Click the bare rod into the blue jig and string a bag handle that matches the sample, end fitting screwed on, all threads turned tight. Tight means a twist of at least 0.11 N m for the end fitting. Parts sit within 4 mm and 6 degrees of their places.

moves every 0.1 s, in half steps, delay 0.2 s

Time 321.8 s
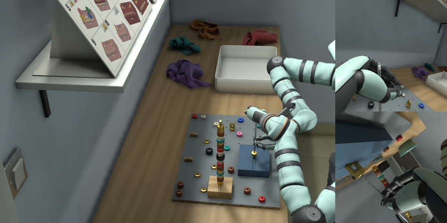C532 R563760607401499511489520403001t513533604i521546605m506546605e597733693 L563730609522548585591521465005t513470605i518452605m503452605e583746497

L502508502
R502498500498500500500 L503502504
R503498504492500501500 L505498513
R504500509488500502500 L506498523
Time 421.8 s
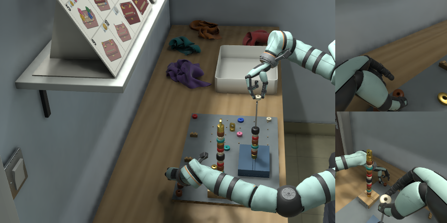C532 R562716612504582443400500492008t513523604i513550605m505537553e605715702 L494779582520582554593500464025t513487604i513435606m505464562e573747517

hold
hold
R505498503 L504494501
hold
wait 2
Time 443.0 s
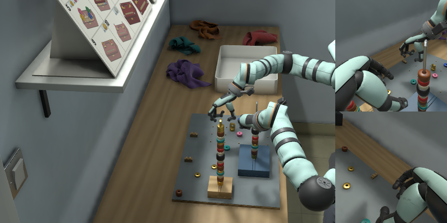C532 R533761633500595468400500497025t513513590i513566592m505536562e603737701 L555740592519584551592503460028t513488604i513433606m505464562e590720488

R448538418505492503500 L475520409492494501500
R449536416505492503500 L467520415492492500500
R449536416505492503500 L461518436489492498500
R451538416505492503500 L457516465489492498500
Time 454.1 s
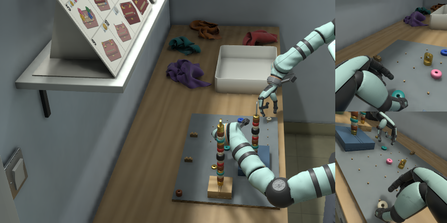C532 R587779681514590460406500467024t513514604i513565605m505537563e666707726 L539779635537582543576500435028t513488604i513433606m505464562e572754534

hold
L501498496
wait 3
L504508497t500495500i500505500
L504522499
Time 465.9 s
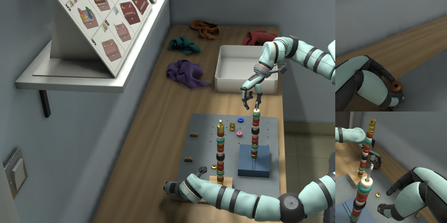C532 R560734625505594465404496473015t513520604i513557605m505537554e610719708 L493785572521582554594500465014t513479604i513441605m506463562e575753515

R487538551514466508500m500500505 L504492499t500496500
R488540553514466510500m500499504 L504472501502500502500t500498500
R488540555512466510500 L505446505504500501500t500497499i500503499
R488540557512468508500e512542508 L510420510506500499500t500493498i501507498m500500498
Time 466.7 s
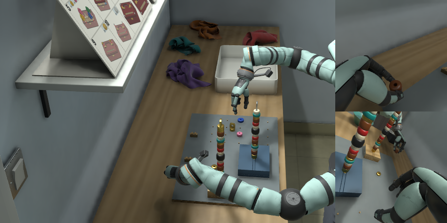C532 R553754651505599488432495427028t513511604i513567605m505536562e619736717 L495764576520579558593502464007t513474604i513445605m506463559e574745513

R488536557514468508500 L528398529508502499500m500500497
R491528547512474508500 L533400532508502500500e494456503
R494520534509480506500 L537404534508504500500
R499510518 L545408534506504499500m500500498
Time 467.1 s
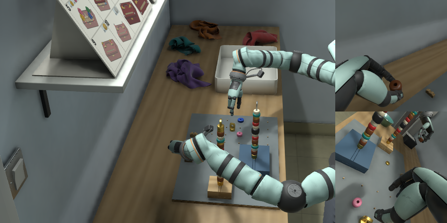C532 R550763663501600498451499413028t513511604i513567605m505536563e620741717 L500743583521575563593504464007t513474604i513445605m506463556e574736512

L551412535504504499500
L562420537
L570426538502504502500m500499498
R502496498 L578436536500504500500
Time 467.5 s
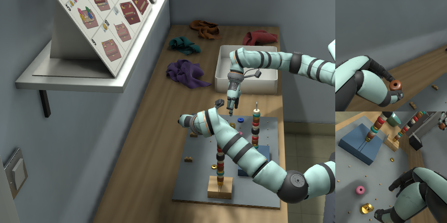C532 R549764666500600500455500411028t513511604i513567605m505536563e621742717 L509726590523573564592505462008t513474604i513445605m506463555e574729512

L584448537498504500500
L593460537496504501500
L597468537494504499500
L598478534494504499500
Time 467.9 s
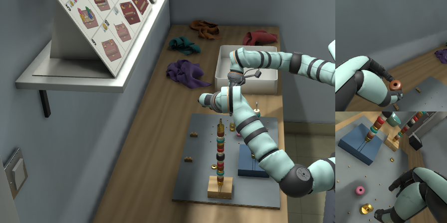C532 R549764666500600500455500411028t513511604i513567605m505536563e620741717 L527714598523574563591505460008t513474604i513445605m506462553e575722509

L600486536492502500500
L600498536490502500500
L596510533488504500500
L574522525490504500500
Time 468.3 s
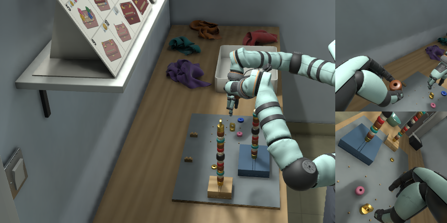C532 R549764666500600500455500411028t513511604i513567605m505536563e620741717 L551711607524578557591503458008t513474604i513445605m506462553e577713508

L550526515492502500500
L525516505
hold
hold
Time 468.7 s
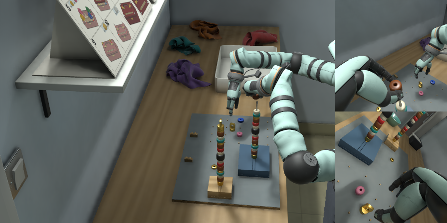C532 R549764666500600500455500411028t513511604i513567605m505536563e620742717 L562716611524582552590500457008t513474604i513445605m506462553e577710509

L502498500498500500500
L502498500
hold
hold
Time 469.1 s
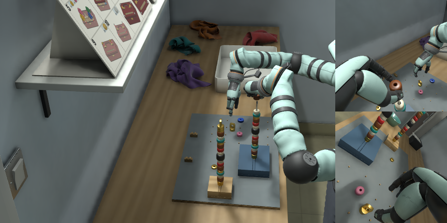C532 R549764666500600500455500411028t513511604i513567605m505536563e620741717 L562716611524582552590500457008t513474604i513445605m506462553e577710510

hold
R502496498 L502498498
hold
L502496498
L502496498
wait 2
L504506497
L507516497
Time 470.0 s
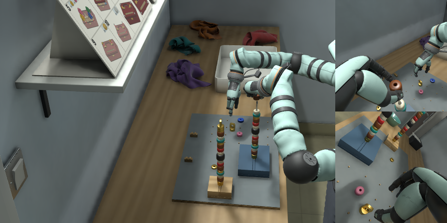C532 R549764666500600500455500411028t513511604i513567605m505536563e620741717 L562716611525582552590500457008t513474604i513445605m506462553e577710510

L507518497
L504518497
L502518498t502491498
L502518498
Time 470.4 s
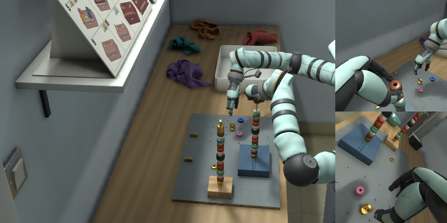C532 R549764666500600500455500411028t513511604i513567605m505536563e620741717 L563720611524582552590500457008t513474604i513445605m506462553e577712509

L502524498
L502526500
L502516500
hold
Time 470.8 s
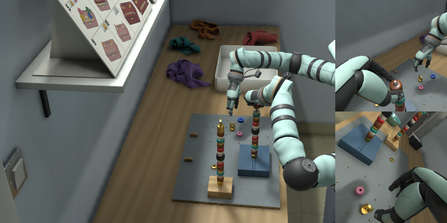C532 R549764666500600500455500411028t513511604i513567605m505536563e620741717 L563726611524582552590500457008t514474604i513445605m506462553e577715507

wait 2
Lt500492498i501508498
Lt499501501i500497501m500501501
Lt499514502i499485502m499501504
Lt499527501i499472500m499500506
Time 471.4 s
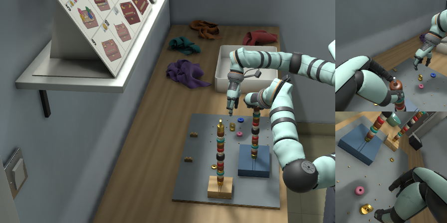C532 R549764666500600500455500411028t513511604i513567605m505536563e620741717 L563727611525582552590500457008t514474604i513445605m506462553e577716507

Lt500531499i500470498m499499506
Lm500500505
Lt500514497m500501504
hold
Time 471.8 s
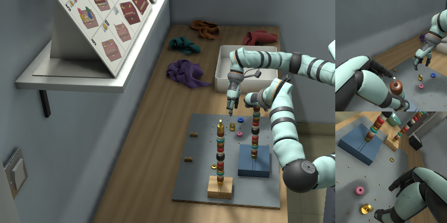C532 R549764666500600500455500411028t513511604i513567605m505536563e620741717 L563727611525582552590500457049t513501606i512416605m505462559e577716507

hold
L488498482498494498500t500497501i500503501
L472500469496488499500t500492500i500508497
L448514473491480498500t500489496i500512492
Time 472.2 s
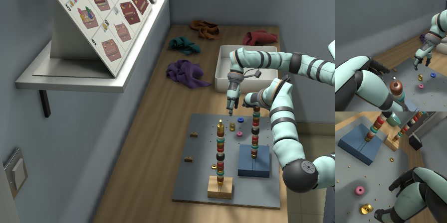C532 R549764666500600500455500411028t513511604i513567605m505536563e620741717 L562727610524582552591500458059t513510603i513413605m505464562e578716506

L430532485485474497500t500488490i500511488
L425546500479474498500t500489487i500510488
L425554514475478499500t500490489i500508493
L431560523474482501500t500495494i500504497
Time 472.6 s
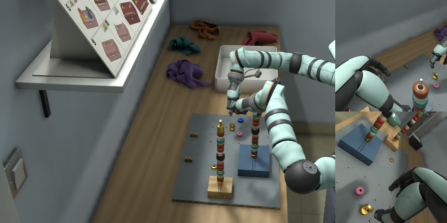C532 R549764666500600500455500411028t513511604i513567605m505536563e620741717 L549732605519586548596494473038t513496599i513428596m505464562e576716509

L437566524472486503500t500496497i500503499
L443574521472492505500t500499500i500502500
L450580516473500507500t500497500i501505499m500500499
L463588507476508511500t500499500i500501500m500500501
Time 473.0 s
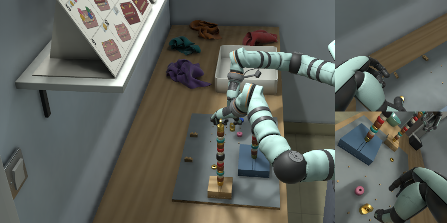C532 R549764666500600500455500411028t513511604i513567605m505536563e620741717 L535744609515593534598490485028t513489591i513434591m505464562e572717519

L475592499478514514500t501498500i500499500
L488594490483520516500m500500501
L499592486488524514500
L504576487494522511500
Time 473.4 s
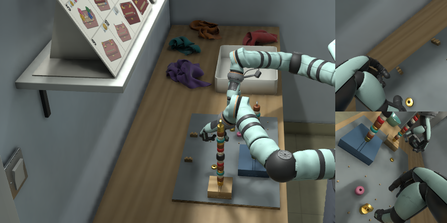C532 R549764666500600500455500411028t513511604i513567605m505536563e620741717 L526766610509599513598494479025t513487591i513436591m505464563e569728527

L504554489498518509500
L505528495
hold
L502498500
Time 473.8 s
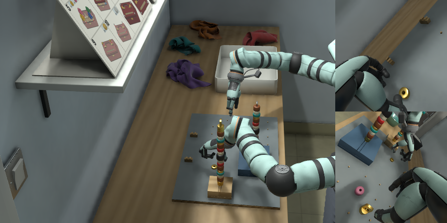C532 R549764666500600500455500411028t513511604i513567605m505536563e620741717 L526782607503600508594500465024t514486591i513435591m505464563e570736524

hold
L502500498t500497500i500503500
L502512498t500495500i500505500
L502524500
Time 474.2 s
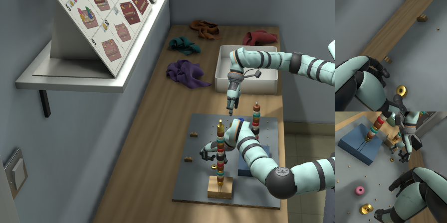C532 R549764666500600500455500411028t513511604i513567605m505536563e620741717 L526783608503600508594500465024t514486591i513435591m505464563e570737524

L502528500i501505500
L502526498i501505500
L504516497t500499500i500505500
Lt500498500i500505500
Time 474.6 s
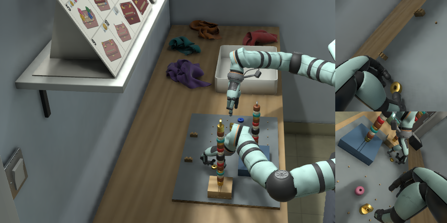C532 R549764666500600500455500411028t513511604i513567605m505536563e620741717 L526788608503600508594500465017t514481591i514441591m505464563e570739524

L502498500t501497500i501505500
Lt501496500i501505500
Lt501496500i501505500
Lt500499500i499500500
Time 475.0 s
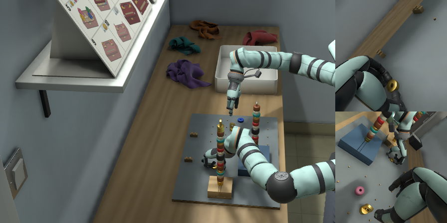C532 R549764666500600500455500411028t513511604i513567605m505536563e620741717 L526790608503600508594500465012t514479591i515446592m505464563e570741524

Lt500499499i500502499m500500499
Lt500497498i500504497m500500497
Li501504498
L502494498t500496499i501505498m500500497
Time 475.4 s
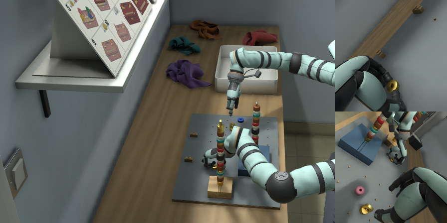C532 R549764666500600500455500411028t513511604i513567605m505536563e620741717 L526790608503600508594500465010t514478590i515447592m505464562e570741524

L498474502500498498500m500500497
L495450507497494496500
L492426514495490497500m500500497
L490408520495488497500
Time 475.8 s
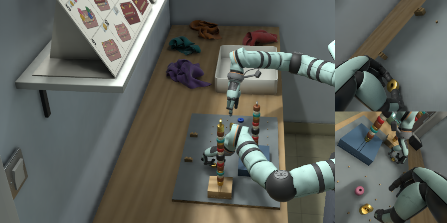C532 R549764666500600500455500411028t513511604i513567605m505536563e620741717 L525786608504600508594499466008t514476590i515448591m505464558e570740525

L494400522495488495500
L500398520497490496500m500500498
L507398515497492496500
L514400510497494496500
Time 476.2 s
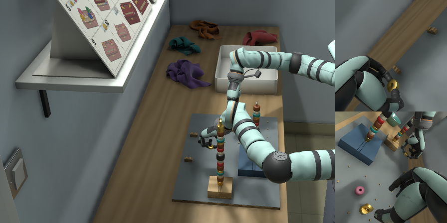C532 R549764666500600500455500411028t513511604i513567605m505536563e620741717 L523764613507600505597495475008t514476591i515448591m505464556e568725534

L525400505498496498500m500499498
L537402501498498498500
L546408495
L553412492500502500500
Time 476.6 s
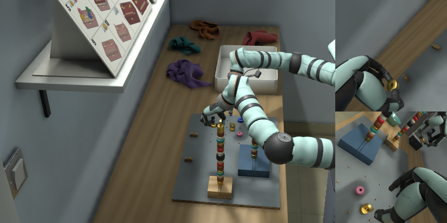C532 R549764666500600500455500411028t513511604i513567605m505536563e620741717 L528743615508600503597492479008t514476591i515448591m505463553e570712538

L561418488500504500500
L570424485502508500500
L576432483502510502500
L581440485503514504500
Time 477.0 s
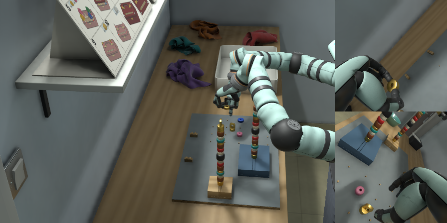C532 R549764666500600500455500411028t513511604i513567605m505536563e620741717 L541726613508600504597493475009t514476591i515448591m505462553e574700534

L581452489505518503500
L576470492507520503500
L554496496505520503500
L532516498505516503500
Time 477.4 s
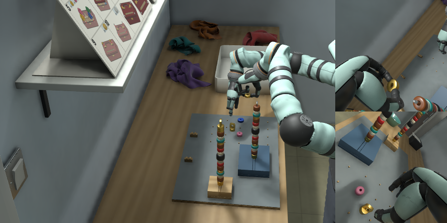C532 R549764666500600500455500411028t513511604i513567605m505536563e620741717 L556716611505600506594497465009t514476591i515448591m505462553e578694529

L514516497
hold
hold
hold
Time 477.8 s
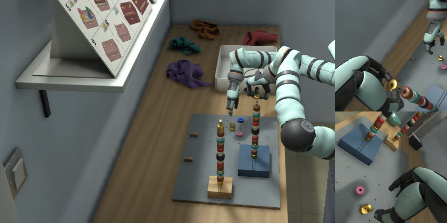C532 R549764666500600500455500411028t513511604i513567605m505536563e620742717 L562719611503600508590500457009t514476591i515448591m505462553e578696525

Rt500499501i500501501
Rt500494501i501507501m499501509
Rt500487501i503512501m499508527
Rt500482499i504518499m498532540
Rt500483498i504513499m499551533
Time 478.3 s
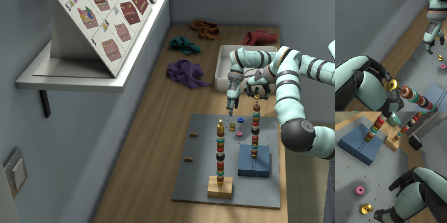C532 R549764666500600500455500411033t513508605i513571606m505536567e620741717 L562719611504600508590500457009t514476591i515448591m505462553e578696525

Ri503509498m499546517
Ri501504499m500524503
Rm500510499
hold
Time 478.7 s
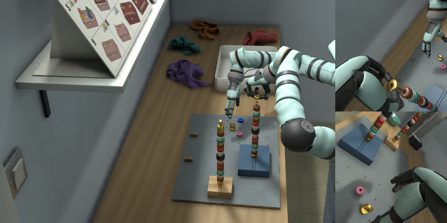C532 R549764666500600500455500411081t513490603i518587605m503584606e620741717 L562719611504600508590500457009t514476591i515448591m505462553e578696525

hold
Rt500504501i500499500m500499500 L504508499
Rt500512501i500494501m500493500 L506518501
Rt500516501i500488501m500488500 L504520501
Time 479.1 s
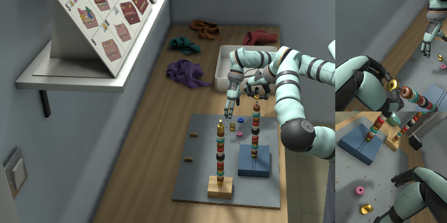C532 R549764666500600500455500411081t513489603i518589604m503589605e620741717 L562719611504600508590500457009t514476591i515448591m505462553e577696525

Rt500514501i500486501m500488500 L502518500
Rt500512500i500488500m500488500 L502516498504502497500
R502500498t500506500i500489500m500488500 L501512496509500496500
R502518498t500505500i500496500m500495500 L501508496515500493500
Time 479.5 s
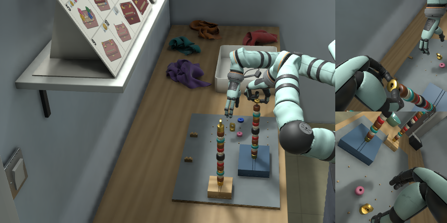C532 R549764666500600500455500411059t513505605i517576606m503577605e620741717 L562724612504600508590500457009t514476591i515448591m505462553e576699525

R502536498500498500500i500496500m500495500 L502506498515500493500
R502546498t500505500m500500499 L502502498509500494500
R502544498t500501500m500498500 L502498498504500497500
R502526498t500502500i500498500
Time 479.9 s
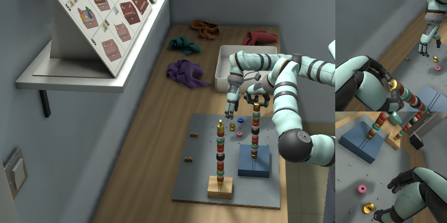C532 R549769666500600500456500410046t513510605i517569606m504569605e621744717 L562726611508598517590500457009t514476591i515448591m505462553e576702521

Rt500499500i500499500
hold
hold
R502516500t500505500i500495500m500495500 Lt500499499i500503499
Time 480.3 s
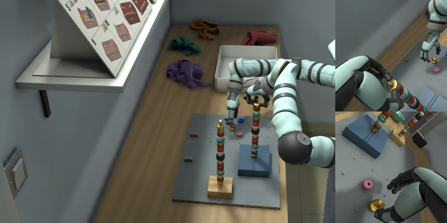C532 R549775666500600500456500410042t513512605i517567605m504567605e621748717 L562726611509598518590500457009t514476591i515448591m505462553e576703521

R502536500500500502500t500505500 L501496496t500501500i500501500
R502544502i500495500m500495500 L497488484502500502500i500499500
R502540500t500504500i500494500m500495500 L490482467505500503500t500502500i500498500
R502522498t500504500i500494500m500495500 L481492441507498503500t500502500i500497500
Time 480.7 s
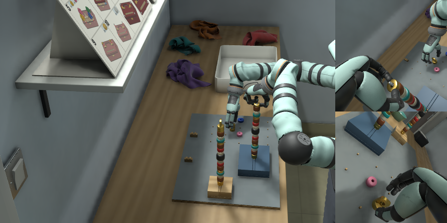C532 R549781666500600500456500410035t513516605i517563606m504563605e622750717 L562726611509598519590500457010t514477591i515447592m505462553e576703521

R502504498t500504500i500494500m500495500 L474510417508496500500t499507501i499491500m500501504
Rt500505500i500494500m500495500 L474522405508494500500t497512501i498487499m500500505
Rt500505500i500494500m500495500 L477526403508494500500t497509500m500500505
Rt500505500i500494500m500495500 L479526402506494499500m500500505
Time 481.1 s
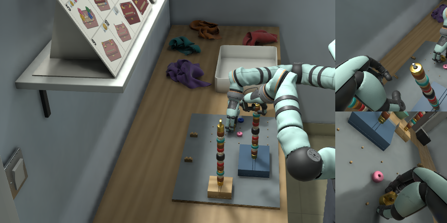C532 R549786666500600500456500410024t513520605i517555606m504557605e623753716 L557727595507597525591504460020t513484591i514439592m505463556e581709503

Rt500505500i500494500m500495500 L479524402506494499500t500501499m500500504
Rt499500500i500499500m500495500 L482522404506492497500i500499500m500500503
Ri500499499m500497500 L481520402505490495500t502501500m500500502
Rt500507498i500495498m500499499 L477518403507488495500
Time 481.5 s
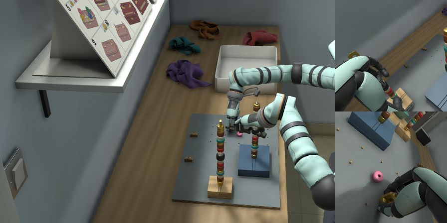C532 R549786666500600500456500410017t513523605i518551606m504552606e623753716 L552733576506595530593506464028t512488591i513433591m505463561e591714488

R502494500t501512497i500492498m500499499 L474520405509488494500
R503476495500504500500 L470524406509486494500
R504452489500506500500 L467526411509484492500
R508428476502510502500m500497499 L470524428507486493500
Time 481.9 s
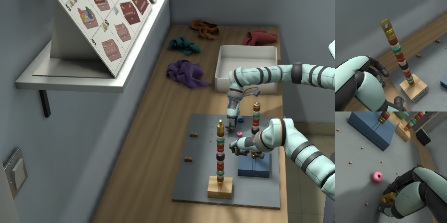C532 R549785666500600500456500410015t513524605i518550606m504552606e623753716 L547738555507593537596504472029t513489591i513432591m505463562e609713475

R510414466502514502500 L478518449503488495500
R510410457500516500500t501510497i499493497m500497498 L489508474
R511410451500518500500t502511497i499492497m500496498 L499502492
R508412448500516500500t502512497 L502498500
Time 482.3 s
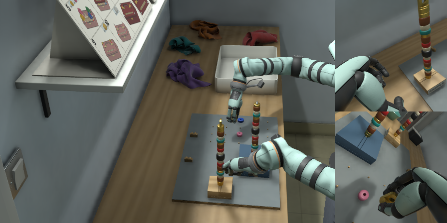C532 R550769660499600501448501415015t513524605i518550606m503552606e621745717 L541743541508590542598500482029t513489591i513432591m505463562e618711472

R506412446500514502500
R506414444500512502500
R508414444498510500500
R509416441498510500500
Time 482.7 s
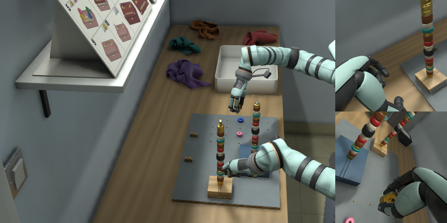C532 R551750648498600502438501422014t513524605i518550606m503552605e615734714 L540743541508591542598500482029t513489591i513432591m505463562e618711472

R509418439500510500500
R513420439500508500500
R516422436498508500500
R522426435498508500500
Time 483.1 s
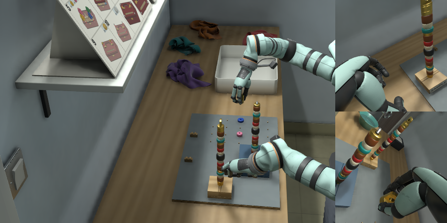C532 R553731633499600502432501427014t513524605i518550606m503552605e606718704 L540743541508591541598500482029t513489591i513432591m505463562e618711472

R530432431498510500500
R536442432498512500500
R537456436496512501500
R530484454496508501500
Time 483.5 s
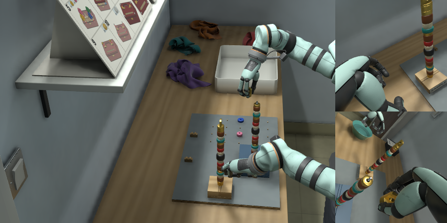C532 R559716618499600502426501433014t513524605i518550606m503552605e603705694 L540743541508591542598500482029t513489591i513432591m505463562e618711472

R519508474498506498500e489506486
R510510490
hold
hold
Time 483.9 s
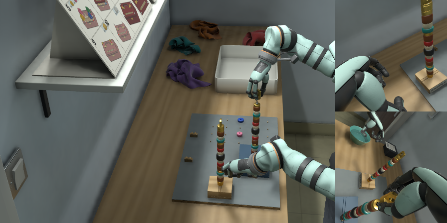C532 R563716610500600500423500437014t513524605i518550606m503552605e601702690 L540743541508591542598500482029t513489591i513432591m505463562e618711472

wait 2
R503498504
R503498506 L503496504
L503496506
hold
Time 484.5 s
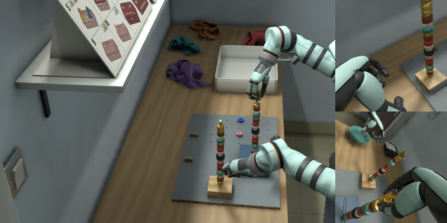C532 R563716611500600500423500436014t513524605i518550606m503552605e601703690 L540743541508591542598500482029t513489591i513432591m505463562e618711472

hold
hold
R500504502500504502500
R498512500500506502500
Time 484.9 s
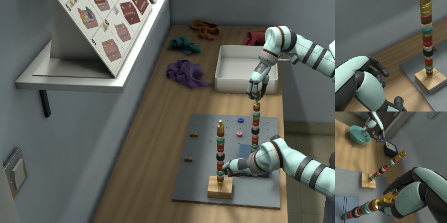C532 R563716611500600500423500436014t513524605i518550606m503552605e601703690 L540743541508591542598500482029t513489591i513432591m505463562e618711472

R498512500
R500510502
R502508502
R502508502498504500500
